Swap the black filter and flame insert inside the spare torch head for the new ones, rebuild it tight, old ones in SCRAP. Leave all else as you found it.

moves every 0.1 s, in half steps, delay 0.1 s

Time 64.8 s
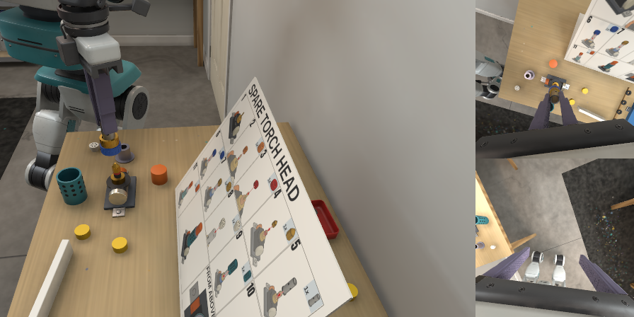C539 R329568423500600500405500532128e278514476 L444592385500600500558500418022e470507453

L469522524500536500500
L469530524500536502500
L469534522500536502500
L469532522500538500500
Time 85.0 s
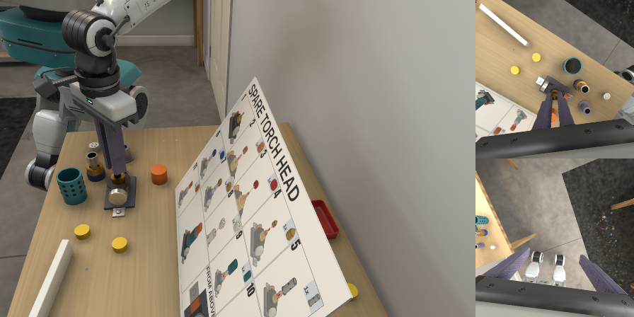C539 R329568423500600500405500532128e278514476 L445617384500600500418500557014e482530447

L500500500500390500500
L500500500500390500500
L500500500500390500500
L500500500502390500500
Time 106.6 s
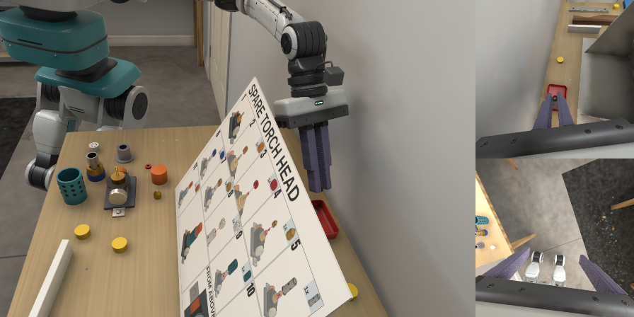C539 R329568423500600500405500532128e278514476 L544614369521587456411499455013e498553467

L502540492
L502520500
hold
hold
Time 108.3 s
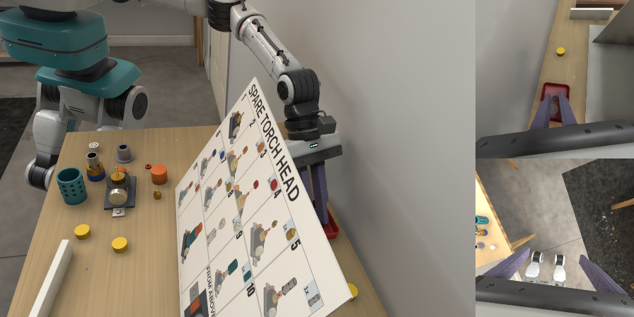C539 R329568423500600500405500532128e278514476 L546632366523586455411500455020e496560462

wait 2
L500484500
L500466500
L500440502
L499420506
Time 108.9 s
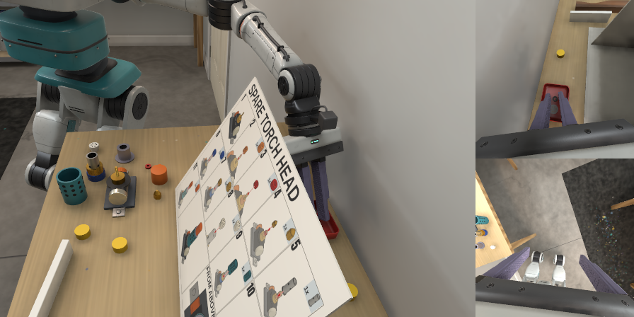C539 R329568423500600500405500532128e278514476 L545628366523587455411500455020e496559462

L495416525
L488428547
L481456572
L476484589
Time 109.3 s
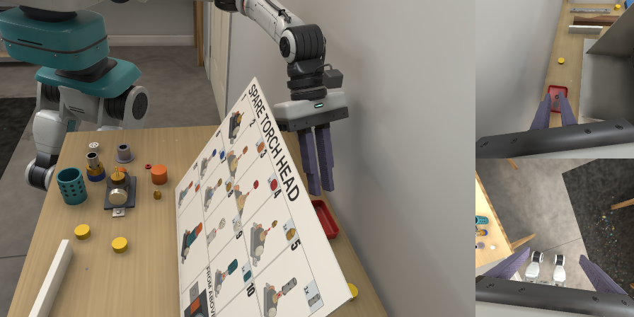C539 R329568423500600500405500532128e278514476 L544611371523586455411500454020e499549470

L478500589e501434586
L482502578502498502500e498458569
L486504558503488507500e496472542
L491504543506476509510
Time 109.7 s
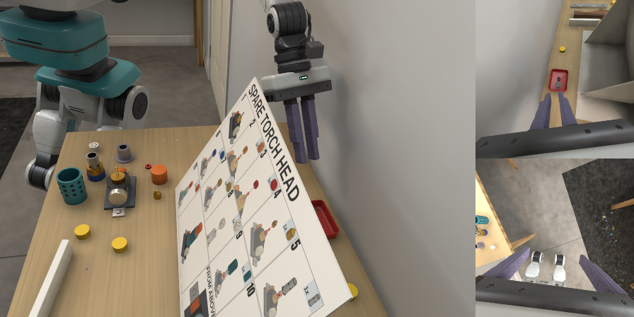C539 R329568423500600500405500532128e278514476 L540609389523586455411500454020e499534489

L494504538508468512500
L495502536506464511500
L494502538506464511500
L494502538505466513500
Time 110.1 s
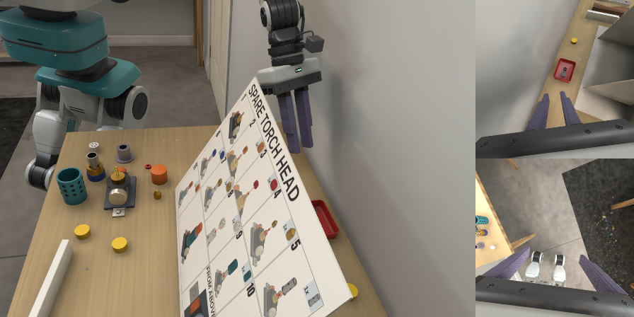C539 R329568423500600500405500532128e278514476 L538610397525589463422496438029e498529491

L493502535505466513500
L493502535508466512500
L495500536508466512500
L494500538506466511500
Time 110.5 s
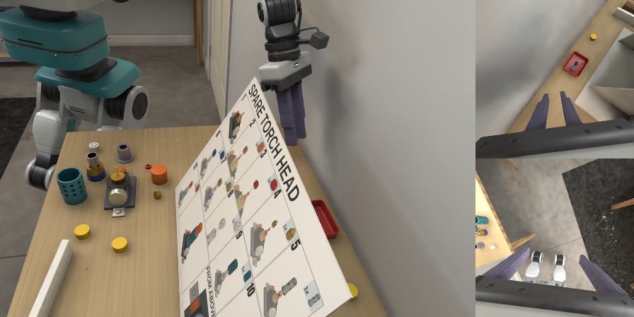C539 R330568423500600500405500532128e278514476 L537610406525594475444493417030e497526491

L494502538506464511500
L492502537506464511500
L493502535506466511500
L492502537505466513500
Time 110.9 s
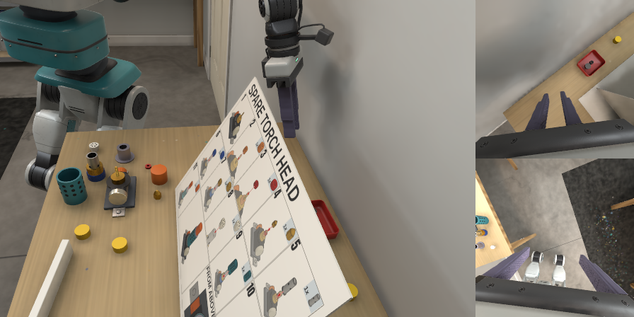C539 R329568423500600500405500532128e278514476 L536610414523596484466493406030e495523492

L492502537505466513500
L491504535506466511500
L491508535508466512500
L491512533506466511500
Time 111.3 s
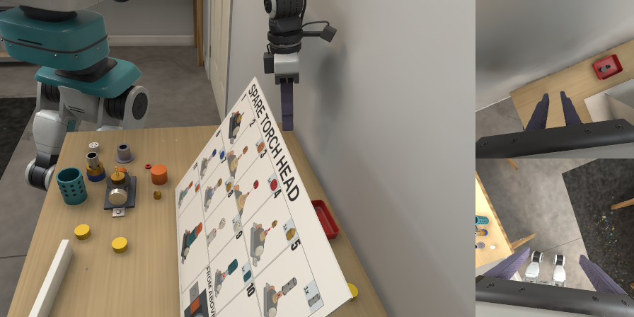C539 R329568423500600500405500532128e278514476 L534611422516599494495495400030e495522492

L492520531504472509500
L494530527505480507500
L496552520
L497570514
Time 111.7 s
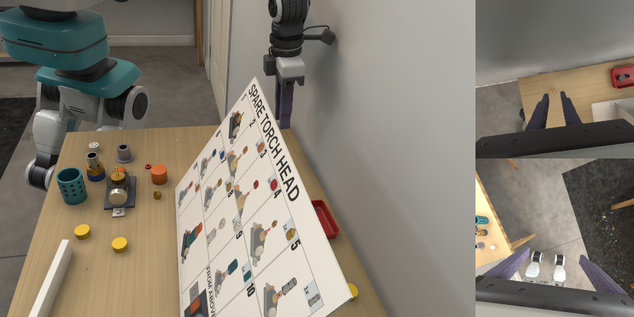C539 R329568423500600500405500532128e278514476 L532615429509600501516500401030e495522492

L498562508500500500500
L500542502
L500520500
L500506500
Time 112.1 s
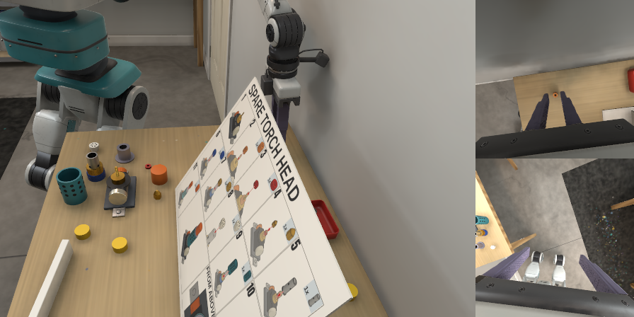C539 R330568423500600500405500532128e278514476 L532628431509600502517500402030e497526490

hold
hold
hold
L500514498
L500526498
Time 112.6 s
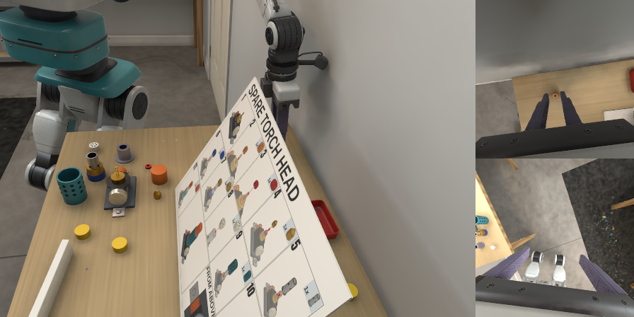C539 R329568423500600500405500532128e278514476 L532628431509600502517500402030e497526490

L500526500
L500516500
L500508500
hold
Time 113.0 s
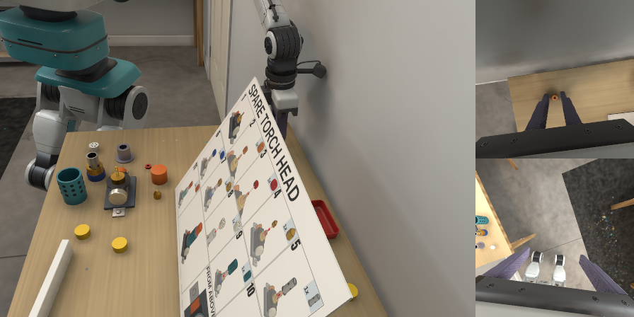C539 R330568423500600500405500532128e278514476 L532633431509600502517500402030e497528488

L500500500
L500500500500500500470
hold
hold
hold
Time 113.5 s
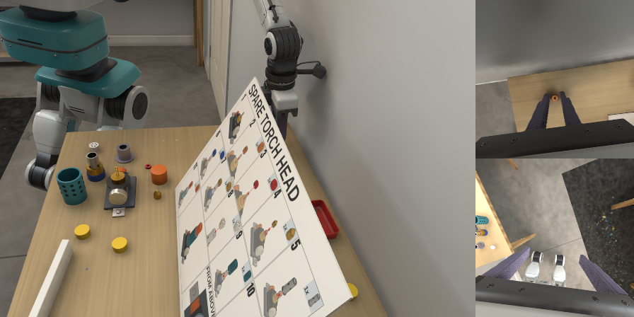C539 R329568423500600500405500532128e278514476 L532634431509600502517500402017e497528488

hold
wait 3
L498484500
L498464500
L500436500
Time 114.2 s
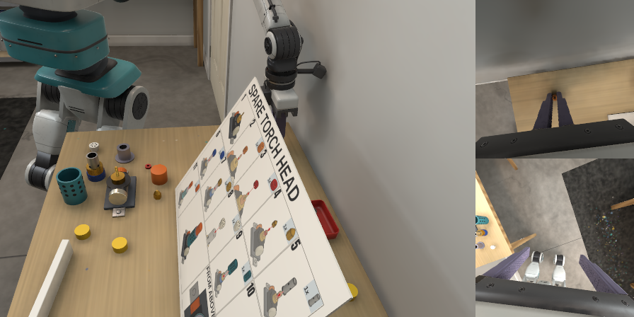C539 R329568423500600500405500532128e278514476 L532633431509600502517500402012e497528489

L496416497e486466518
L478412487e483462513
L454424476
L432450464
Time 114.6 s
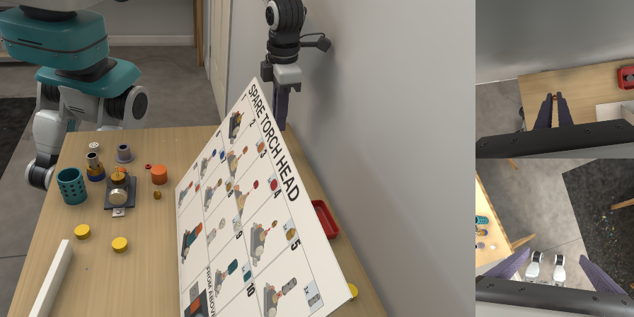C539 R330568423500600500405500532128e278514476 L530616430509600501517500402012e494521492

L415474454
L406488448
L403492447
L403492447
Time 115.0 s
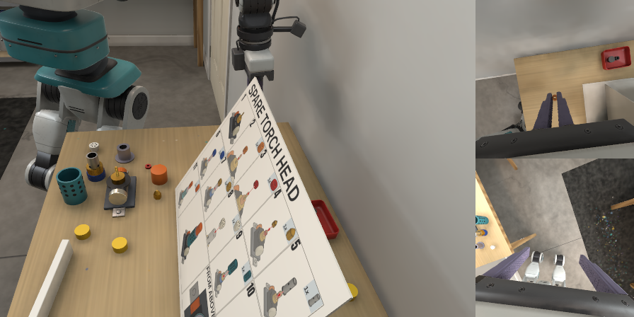C539 R329568423500600500405500532128e278514476 L512608420509600502517500402012e492517489

L403490446
L403490446e494504452
L403490447e491504445
L401492447e489508443
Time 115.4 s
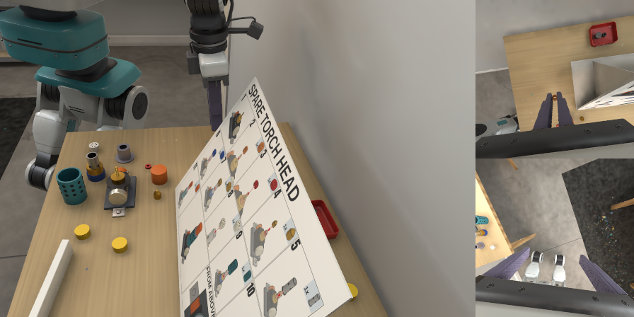C539 R330568423500600500405500532128e278514476 L491606409509600502518500402012e491517479

L401490445e482508437
L403490446e471498433
L405488446e459486432
L405490446e448478434
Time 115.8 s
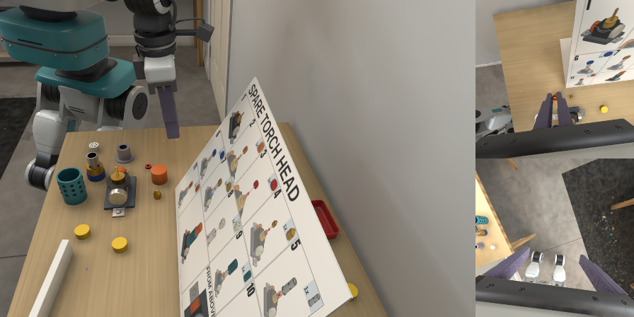C539 R330568423500600500405500532128e278514476 L469604397510600502518501402012e486518465

L408496449
L421520455
L440544465
L468548479
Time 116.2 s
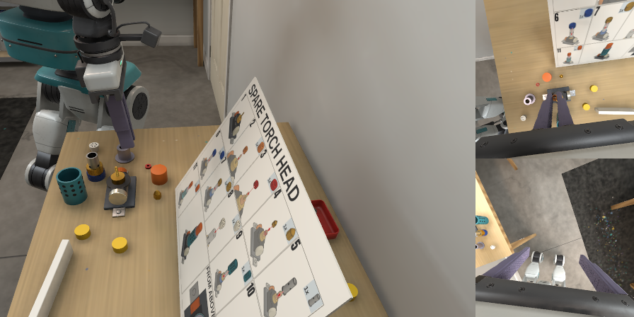C539 R329568423500600500405500532128e278514476 L450605387510600503518501402012e474514450

L488538489
L497520495
L500508498
hold
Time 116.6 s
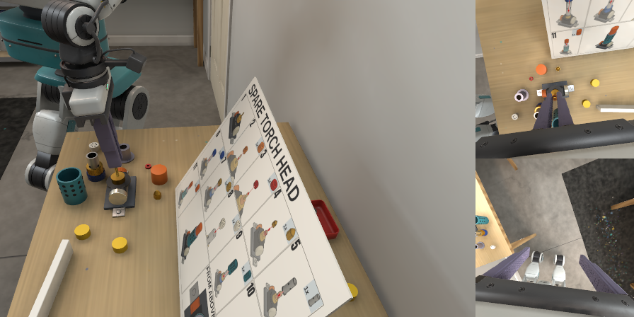C539 R330568423500600500405500532128e278514476 L445613384509600502518500402012e471516445

hold
hold
hold
L502506500
L502512500
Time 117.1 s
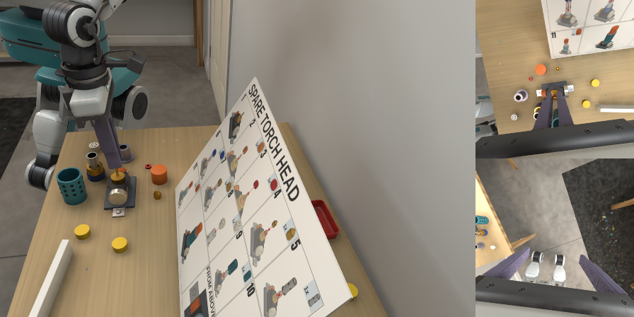C539 R329568423500600500405500532128e278514476 L446614384509600502517500402012e471516445

L500514500
L500512500
L500508500
L500504500
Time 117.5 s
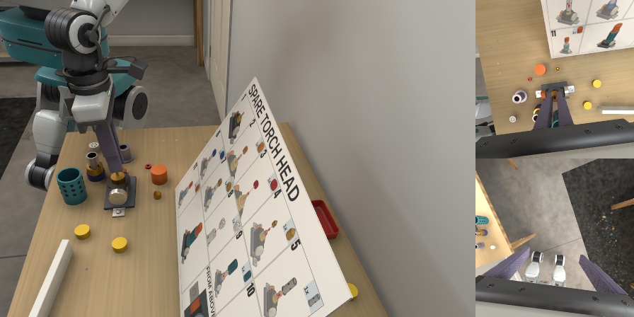C539 R329568423500600500405500532128e278514476 L446616384509600502517500402012e471517444

hold
hold
L500512500
L500524500
L500524500
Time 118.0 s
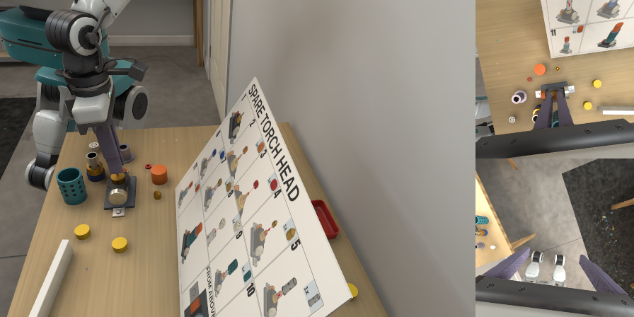C539 R329568423500600500405500532128e278514476 L446618384509600502517500402012e471518443

L500516500
hold
hold
hold
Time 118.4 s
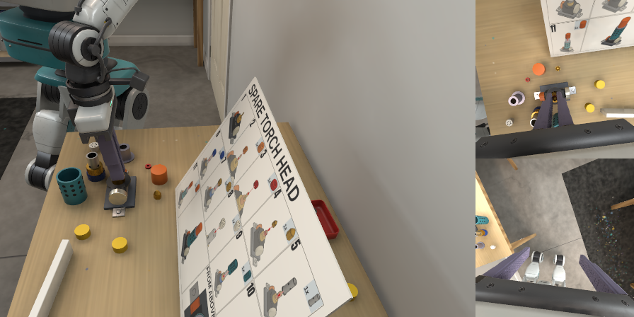C539 R329568423500600500405500532128e278514476 L446621384509600502517500402012e470519442

L500500500500500500516
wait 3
L500498500
hold
L500500500
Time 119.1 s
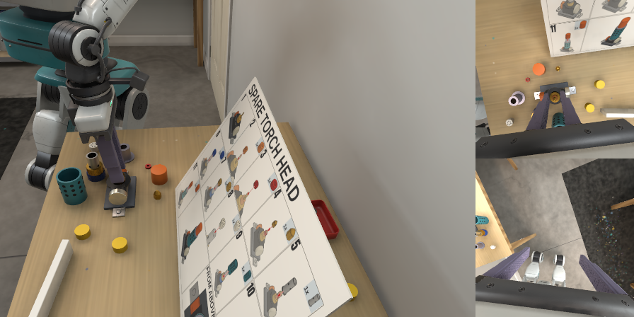C539 R329568423500600500405500532128e278514476 L446621384509600502517500402028e470519442

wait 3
L500492500
L500478500
L500458500
L500438502
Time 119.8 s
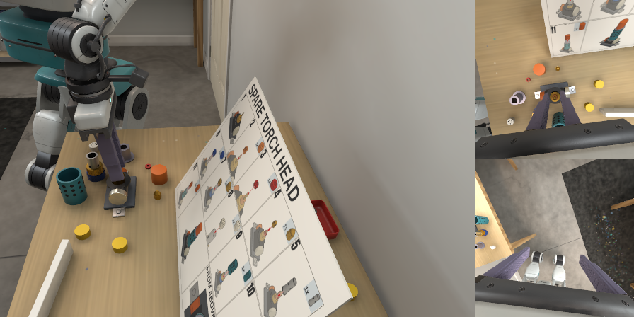C539 R329568423500600500405500532128e278514476 L446620384509600502517500402028e471518443

L507440516500500502500
L517462536
L525492556499500506503
L530516571498500508500e564520568
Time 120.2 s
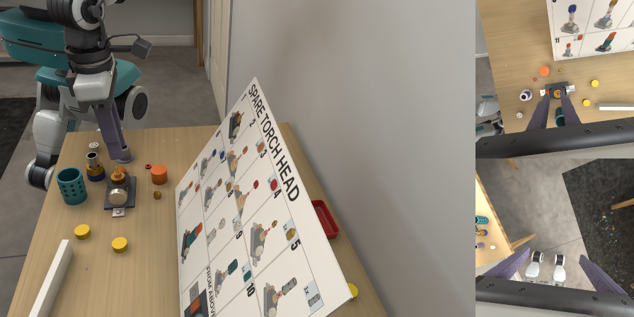C539 R329568423500600500405500532128e278514476 L447608388508600501517500402028e475515450

L532534574500500508500e560528567
L528546565500500508500e548530555
L519560547501500506500e532528533
L509574524e516530501
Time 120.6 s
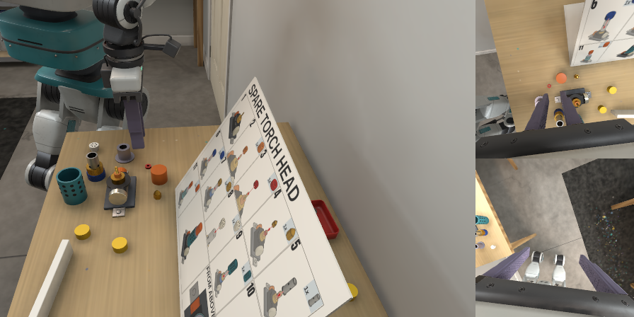C539 R330568423500600500405500532128e278514476 L454614403501600500517499402031e488521465

L502570509
L502552502
L502530500
L500512500
